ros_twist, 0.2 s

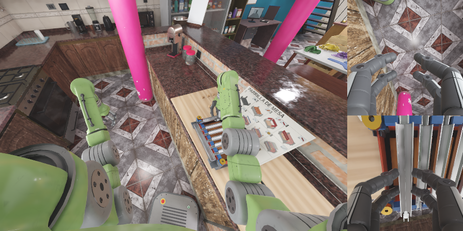R 603 -178 1102, -11 -8 -99, -89 -43 13, 17, tips 19 -16 146, 18 17 146, -18 17 146, -18 -16 146. L 440 464 1114, 0 0 -100, -29 96 0, 29, tips 19 22 147, 18 -22 147, -18 -22 147, -18 23 146. Base. Camera 110 15 1679, 62 11 -78, 17 -99 0

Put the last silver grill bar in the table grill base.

right_twist: {linear: {x: 0.001, y: -0.005, z: -0.003}, angular: {x: 0.00, y: 0.00, z: 0.00}}
right_gripper: {position: 0.003}
right_thumb: {thumb_x: 0.000, thumb_y: 0.000, thumb_z: 0.000}
right_index: {index_x: 0.000, index_y: 0.000, index_z: 0.000}
right_middle: {middle_x: 0.000, middle_y: 0.000, middle_z: 0.000}
right_ring: {ring_x: 0.000, ring_y: 0.000, ring_z: 0.000}
left_twist: {linear: {x: 0.000, y: 0.000, z: 0.000}, angular: {x: 0.00, y: 0.00, z: 0.00}}
left_gripper: {position: 0.028}
left_thumb: {thumb_x: 0.000, thumb_y: 0.000, thumb_z: 0.000}
left_index: {index_x: 0.000, index_y: 0.000, index_z: 0.000}
left_middle: {middle_x: 0.000, middle_y: 0.000, middle_z: 0.000}
left_ring: {ring_x: 0.000, ring_y: 0.000, ring_z: 0.000}
cmd_vel: {linear: {x: 0.000, y: 0.000}, angular: {z: 0.00}}
